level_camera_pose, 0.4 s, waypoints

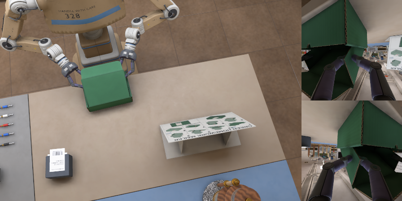R -354 1434 581, 63 37 -68, 73 0 68, 1, tips 0 -6 144, 0 12 148. L -134 1434 641, -21 38 -90, 98 1 -22, 1, tips 0 7 145, 0 -11 148. Base. Camera 1545, 1 94 33, 100 -1 0
R412858395563537432573500568001t500500500i500500500 L467858410479538410598501478001t500500500i500500500 B500500500

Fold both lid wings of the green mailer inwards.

R412859395564538433573500569037t500475501i500513499 L466859410479538410597501478039t500526501i500487498
